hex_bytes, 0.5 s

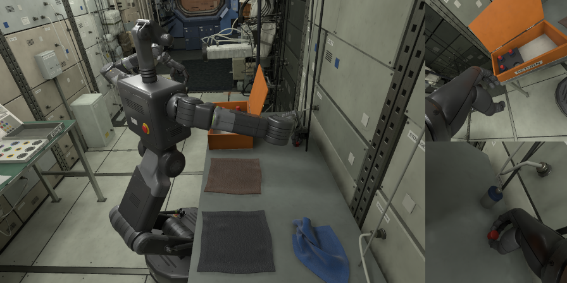R 396 777 1121, 3 100 -3, 71 0 70, 17, tips 15 29 124, 24 61 125, 6 60 125, -10 42 56, -21 42 51. L -231 506 1436, -1 100 0, -99 -1 -15, 41, tips 15 -19 124, 24 -75 125, 6 -75 125, -10 -40 66, -22 -39 59. Base. Camera 797, -4 55 84, 100 7 0

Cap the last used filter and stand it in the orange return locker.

85886F66C8037E3800FBC7FD8147FF7FA7F37FE8017F37FF800800800800800800800800800800800800913800800800800800800800800800800800800800800800800800800
